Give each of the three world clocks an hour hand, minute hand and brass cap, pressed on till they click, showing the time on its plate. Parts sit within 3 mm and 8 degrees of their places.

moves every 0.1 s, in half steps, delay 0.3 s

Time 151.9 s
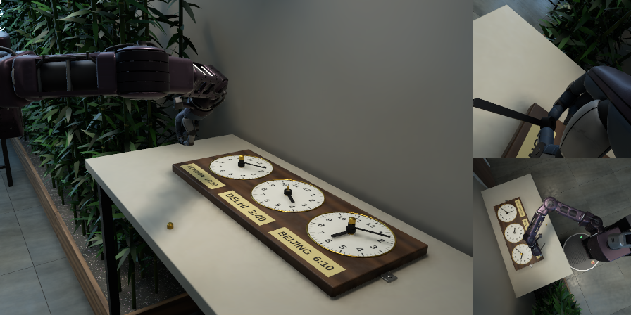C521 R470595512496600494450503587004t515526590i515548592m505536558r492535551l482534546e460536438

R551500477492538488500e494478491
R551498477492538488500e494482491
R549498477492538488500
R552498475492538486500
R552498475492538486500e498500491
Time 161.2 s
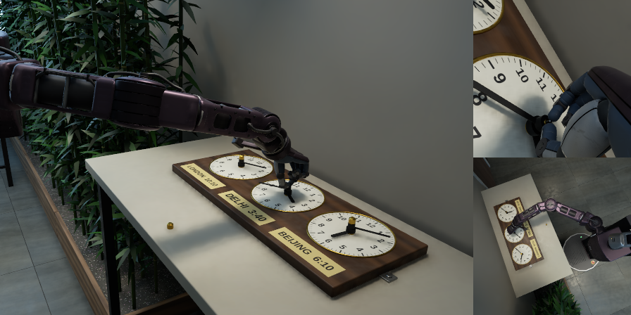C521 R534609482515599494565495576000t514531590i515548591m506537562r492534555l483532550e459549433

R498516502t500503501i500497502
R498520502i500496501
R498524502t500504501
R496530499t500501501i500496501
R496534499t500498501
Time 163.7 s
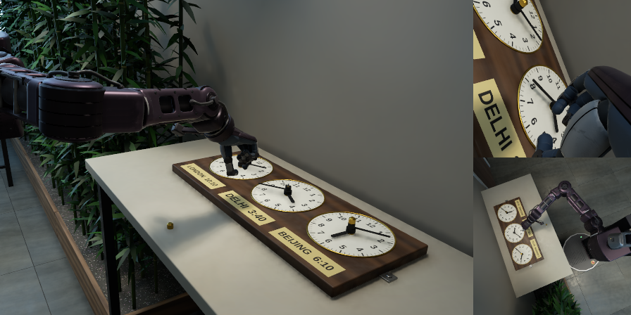C521 R502595468526596488554495584014t514520591i514558592m506537562r492533555l482532550e441543402

R392520457489488492500e402538447
R402532461491490492500e406534460
R417544466493490495500e415520467
R441548477494492497500e439514480
R466548487496496499500
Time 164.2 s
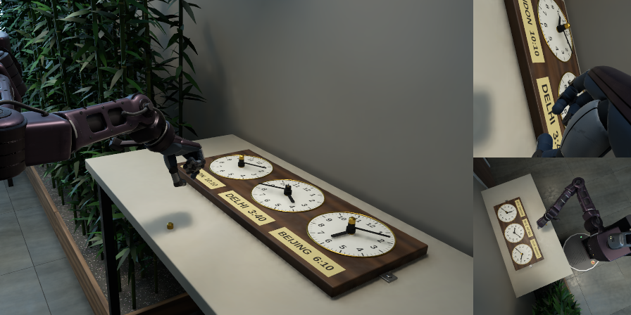C521 R475597456536592484544498590014t514520591i514558592m506537562r492533555l482532550e419551386

R485538495
R494528499
R498514502
hold
hold
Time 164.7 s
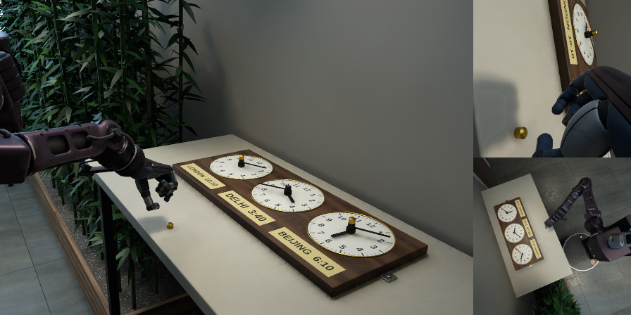C521 R464608451539590483541500591014t514520591i514558592m506537562r492533555l482532550e406555381

hold
hold
R502500502
R504500503
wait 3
R504510503
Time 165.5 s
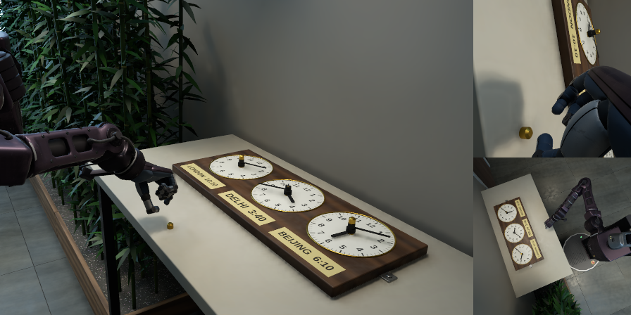C521 R464609451539591483541500591014t514520591i514558592m506537562r492533555l482532550e406555381

R508522501498498500500
R513534498
R513538496e519492506
R513534496e521488506
R511526498e517492505
R506518499e513494505
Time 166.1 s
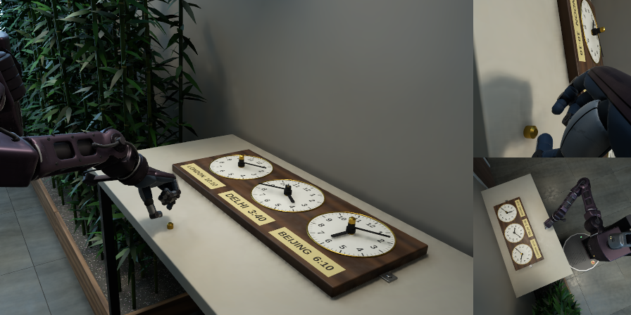C521 R466612451539590483540500592014t514520591i514558592m506537562r492533555l482532550e408555382

R504510501e509496504
R502504500e502494498
Re502496500
hold
hold
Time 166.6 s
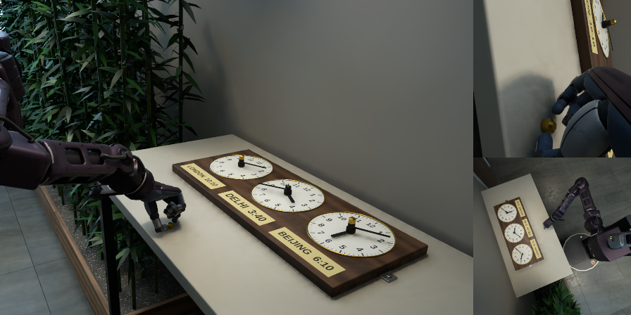C521 R469619450539590482540501592014t514520591i514558592m506537562r492533555l482532550e413553383

hold
Rt501505500i501495500
hold
Rt500504500i500495500
Ri501495500
Rt500502500i501495500
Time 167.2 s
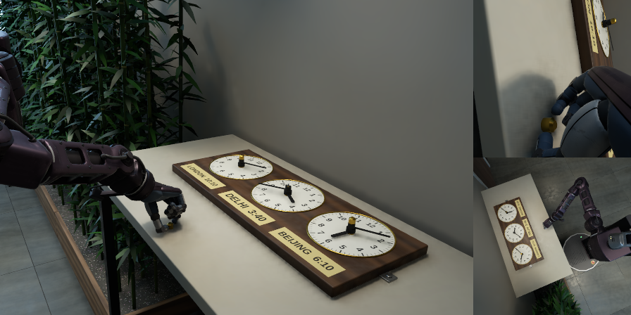C521 R469619450539590482540501592012t514521591i514557592m506537562r492533555l482532550e413552383

Rt500497500i501495500
Rt500498499i500499499
Rt500502498i500498498m500500499
Rt500505498i500497498m500500497r500500498l500500498
hold
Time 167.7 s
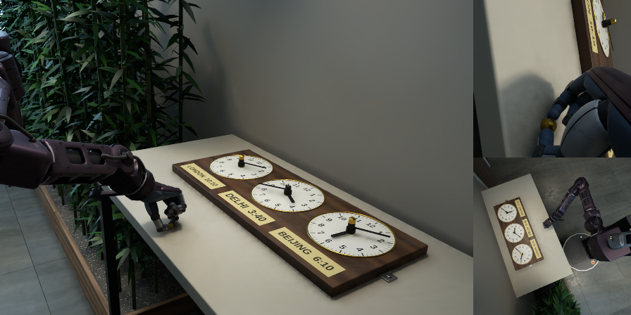C521 R469619450539590482540500592006t515524591i516548592m506537562r492533555l482532550e413552383

Ri500496499m500500497r500500497l501500498
Rt501504499m500500497l501500498
Ri501496498r500500498
Ri501495498m500500497r500500498l500500498
hold
